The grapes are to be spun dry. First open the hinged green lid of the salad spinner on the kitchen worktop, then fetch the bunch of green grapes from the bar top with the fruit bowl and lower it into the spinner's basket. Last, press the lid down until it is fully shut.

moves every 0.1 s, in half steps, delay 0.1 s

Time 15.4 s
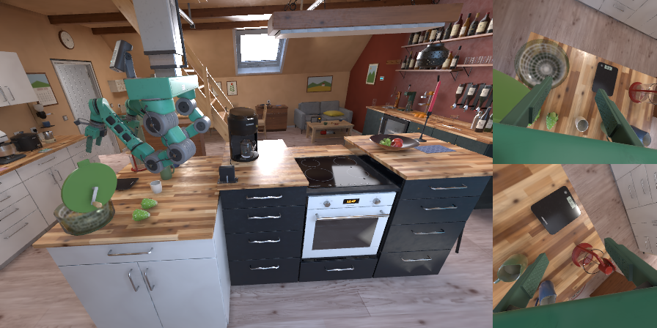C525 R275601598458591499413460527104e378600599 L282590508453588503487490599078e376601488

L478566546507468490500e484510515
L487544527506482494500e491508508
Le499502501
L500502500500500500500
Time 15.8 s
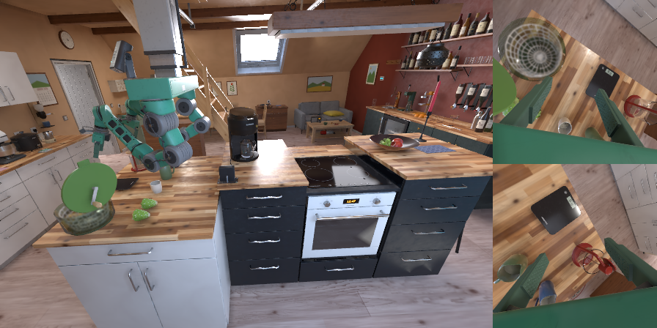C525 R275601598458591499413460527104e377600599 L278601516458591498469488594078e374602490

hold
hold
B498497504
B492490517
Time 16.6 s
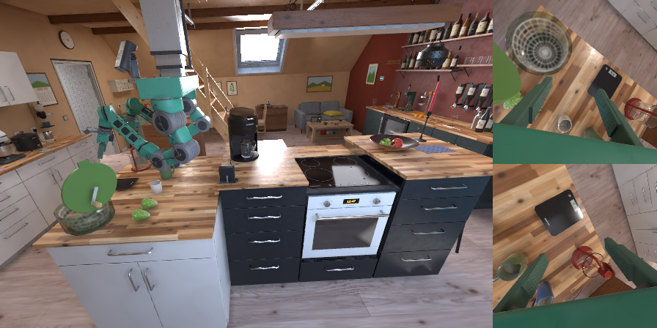C525 R276601594459591493410460515104e378600609 L291601513459591492457488589078e389602500

B470459567
B472462562
B477469551
B484479535
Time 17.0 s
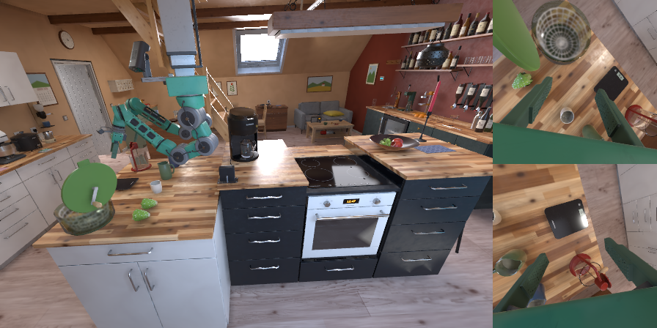C525 R280601589461591486408460498104e376600622 L308601512461591485441488580078e407602517

R499498499 B493490517
B498500507
B500507506
B498511511
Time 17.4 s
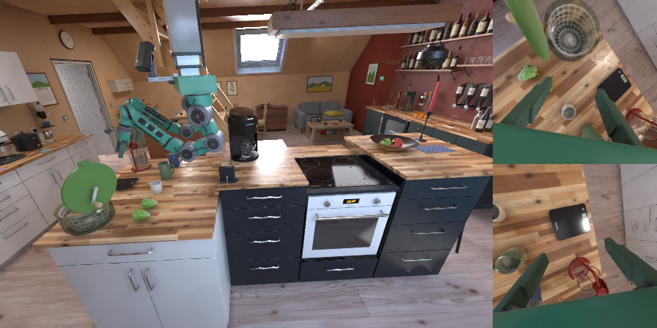C525 R280601586461591484409460495104e376600622 L312601510461591483438488578078e411602519

B496515518
B494520525
B493524531
L501500499 B491528537
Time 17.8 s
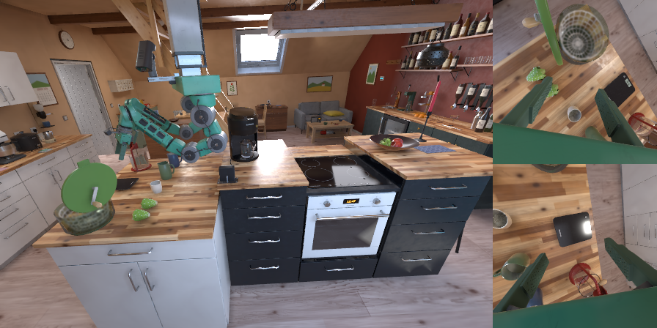C525 R284601574462591482409460490104e377600613 L319601499462591481434488574078e419602512

B490532541
B489537547
B488541552
B486545557
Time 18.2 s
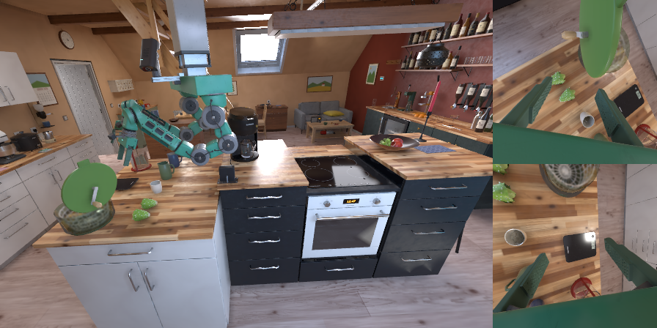C525 R296601542465591477411460477104e382600597 L342601473465591476424488564078e438602502

B484548561
B483552566
B483554570
B482557573
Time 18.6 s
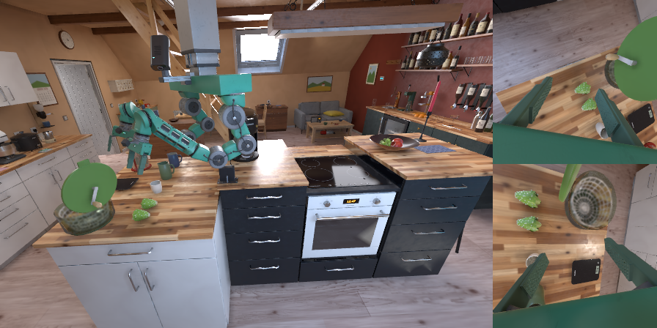C525 R316601509469591471416460462104e394600574 L373601449470591471415488550078e466602492

B481559575
B479561578
B478564582
B478566585
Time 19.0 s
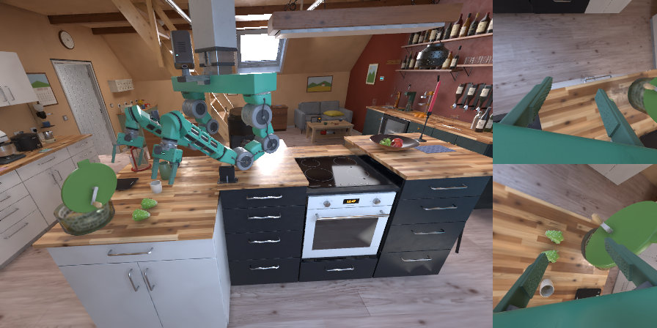C525 R350600470476591465427460445104e413600550 L419601424477591465405488530078e501602486

B478567585
B477567586
B476568587
B476568588
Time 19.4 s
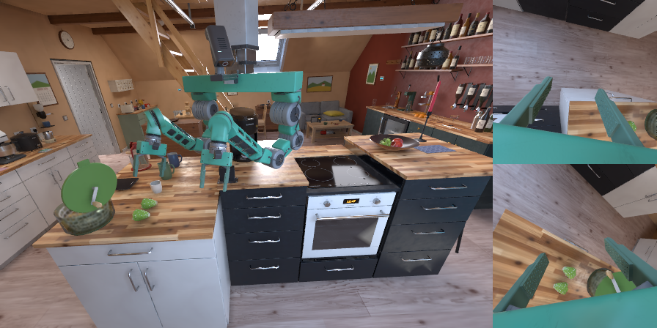C525 R406601433487591460445460426104e439600529 L485601408488591460401488502078e541602490

B476569589
B477568588
B477569589
B477568587
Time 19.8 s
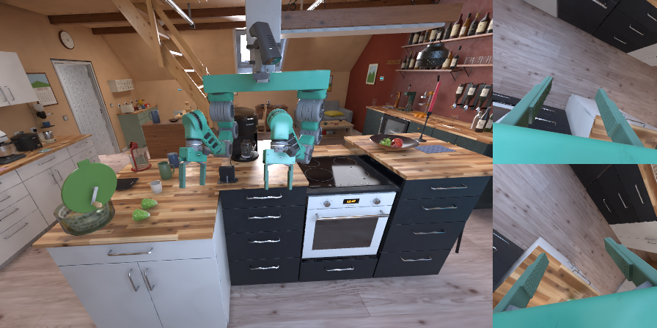C525 R456601415497591458464460416104e471600516 L539601409497591458403488480078e580602504

B478566584
B478566584
B479564582
B479561578
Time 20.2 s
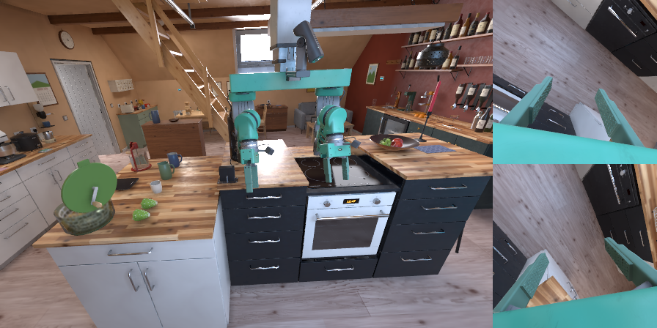C525 R515601410507591459486460409104e504600511 L596601425508591459411488456078e612602527

B480558575
B481556573
B483554569
B484551565
